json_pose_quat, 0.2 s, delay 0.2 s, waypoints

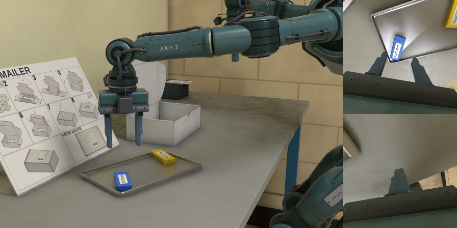R 416 -121 233, -1 -8 -100, -19 -98 8, 0. L 485 599 110, 0 -1 -100, -79 -62 0, 56. Base. Camera -1 1455 416, 38 -89 -24, -92 -39 0
{"right": {"position": [0.416, -0.121, 0.233], "rotation": [0.042, 0.995, -0.096, -0.002], "gripper": 0.000}, "left": {"position": [0.485, 0.599, 0.110], "rotation": [0.002, 0.899, -0.438, 0.003], "gripper": 0.056}, "base": [0.000, 0.000, 0.000]}

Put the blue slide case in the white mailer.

{"left": {"position": [0.484, 0.610, 0.103], "rotation": [-0.001, 0.895, -0.446, 0.000]}, "base": [-0.001, 0.000, 0.000]}
